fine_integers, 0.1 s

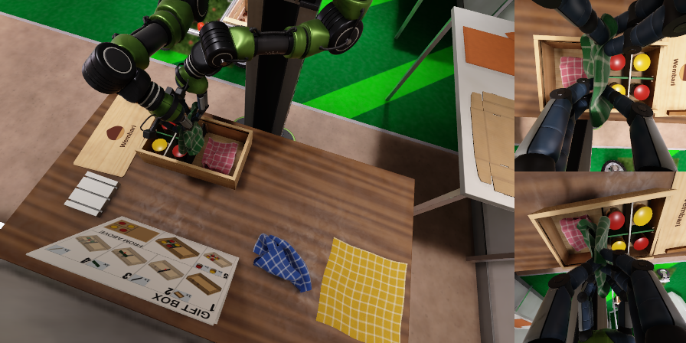R 466 -126 247, -23 0 -97, 0 -100 0, 0, tips 0 -6 146, 12 8 147, -12 6 148. L 399 -125 221, 31 0 -95, 0 -100 0, 0, tips 0 8 146, 12 -6 147, -12 -4 148. Base. Camera 773 175 813, -41 -8 -91, -34 94 7
46594,-12562,24713,31209,32,-3563,0,0,-640,14610,1152,776,14687,-1151,567,14772,39940,-12518,22132,30985,6,4935,0,0,794,14649,1151,-570,14749,-1152,-430,14800,0,0,0

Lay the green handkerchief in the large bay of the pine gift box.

46581,-12879,24445,31207,33,-3563,0,0,372,14179,1152,-2,14381,-1151,-363,14348,39925,-12834,21773,30982,7,4934,0,0,-1488,13430,1151,1107,13888,-1152,1424,13843,1,-9,-1
